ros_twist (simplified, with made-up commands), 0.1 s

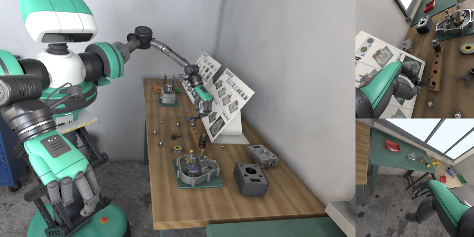R 577 -299 223, -1 0 -100, 100 7 -1, 58, tips 15 10 125, 24 83 125, 6 84 126, -10 40 66, -22 39 59. L 421 485 98, -2 0 -100, -99 11 1, 13, tips 15 -32 124, 24 -60 126, 7 -60 125, -10 -42 56, -22 -42 51. Base. Camera 911 -485 574, -49 76 -43, 81 58 10

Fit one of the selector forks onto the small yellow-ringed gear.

right_twist: {linear: {x: 0.000, y: 0.000, z: 0.000}, angular: {x: 0.00, y: 0.00, z: 0.00}}
right_gripper: {position: 0.058}
right_thumb: {thumb_x: 0.000, thumb_y: 0.000, thumb_z: 0.000}
right_index: {index_x: 0.000, index_y: 0.000, index_z: 0.000}
right_middle: {middle_x: 0.000, middle_y: 0.000, middle_z: 0.000}
right_ring: {ring_x: 0.000, ring_y: 0.000, ring_z: 0.000}
right_little: {little_x: 0.000, little_y: 0.000, little_z: 0.000}
left_twist: {linear: {x: 0.210, y: -0.066, z: 0.048}, angular: {x: -0.01, y: 0.05, z: -0.26}}
left_gripper: {position: 0.000}
left_thumb: {thumb_x: 0.000, thumb_y: 0.000, thumb_z: 0.000}
left_index: {index_x: 0.000, index_y: 0.000, index_z: 0.000}
left_middle: {middle_x: 0.000, middle_y: 0.000, middle_z: 0.000}
left_ring: {ring_x: 0.000, ring_y: 0.000, ring_z: 0.000}
left_little: {little_x: 0.000, little_y: 0.000, little_z: 0.000}
cmd_vel: {linear: {x: 0.000, y: 0.000}, angular: {z: 0.00}}
